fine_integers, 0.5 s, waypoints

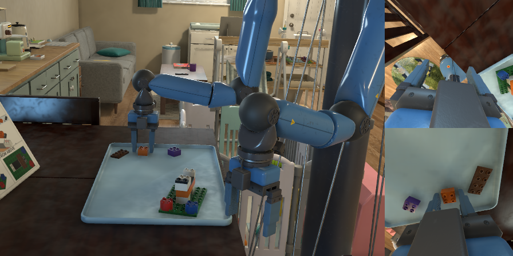R 361 -423 27, 0 0 -100, 74 -67 0, 45. L 536 217 100, 0 0 -100, 0 -100 0, 94. Base. Camera 1182 784 547, -62 -73 -29, -77 64 4
36142,-42259,2655,-28681,-12798,-16,4515,53595,21730,10006,31409,10,-21,9400,0,0,0

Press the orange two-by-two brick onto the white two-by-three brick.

36164,-42261,2437,-28687,-12802,-20,1815,53606,21782,9987,31408,10,-19,9400,-7,-13,0
